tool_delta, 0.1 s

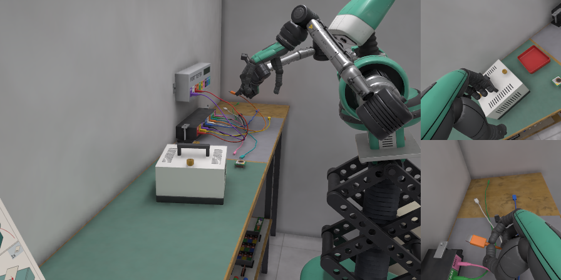R 125 406 1944, -66 72 23, 43 10 90, 0, tips 18 39 106, 19 55 108, 7 45 63, -10 43 56, -22 42 51. L 151 231 1211, 0 100 0, 97 0 -26, 61, tips 15 -9 125, 21 -85 126, 4 -85 125, -12 -86 122, -27 -87 110. Base. Camera 538, 0 30 95, 100 -1 0

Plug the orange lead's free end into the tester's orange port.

R511449488509496492500t501504498i501496498m500500500r500500500l500500500 L500500500500500500501t500500500i500501500m500500500r500500500l500500500 B500500500
